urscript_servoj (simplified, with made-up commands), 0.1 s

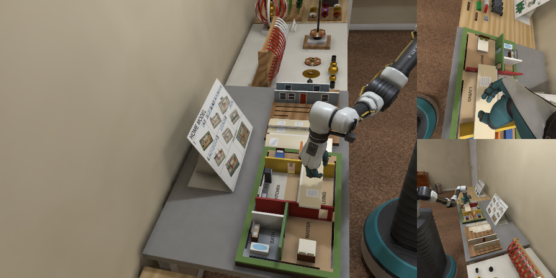R joints 40 23 67 16 -101 7, 511 -418 172, -47 13 -87, 83 -26 -49, 26, tips 15 27 124, 24 67 125, 6 67 125, -10 40 66, -22 39 60. Torso joints 449. Base. Camera 1439 -186 1078, -63 -47 -62, -51 85 -12
servoj([0.6958, 0.3967, 1.1688, 0.2793, -1.7543, 0.1250])
rq_move(187)
set_thumb([0.015, 0.027, 0.124])
set_index([0.024, 0.067, 0.125])
set_middle([0.006, 0.067, 0.125])
set_ring([-0.010, 0.040, 0.066])
set_little([-0.022, 0.039, 0.060])
set_torso([0.449])
set_base([0.000, 0.000, 0.0000])

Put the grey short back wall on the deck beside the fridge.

servoj([0.7476, 0.3764, 1.0882, 0.2670, -1.7931, -0.0468])
rq_move(186)
set_index([0.024, 0.067, 0.126])
set_middle([0.006, 0.068, 0.126])
set_ring([-0.010, 0.040, 0.067])
set_little([-0.021, 0.039, 0.060])
set_base([0.000, 0.000, 0.0002])
